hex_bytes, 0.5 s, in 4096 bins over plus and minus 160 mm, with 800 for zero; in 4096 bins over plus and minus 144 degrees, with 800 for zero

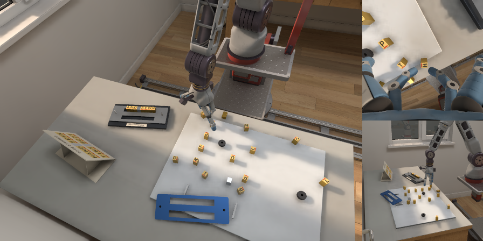R 23 697 530, 0 100 1, -58 -1 81, 126, tips 18 -98 131, 18 104 128, -18 20 147, -18 -20 147. Camera 758, -7 82 57, 100 8 0

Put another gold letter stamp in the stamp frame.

8228208738008007F2000800800800800800800800800800800800800
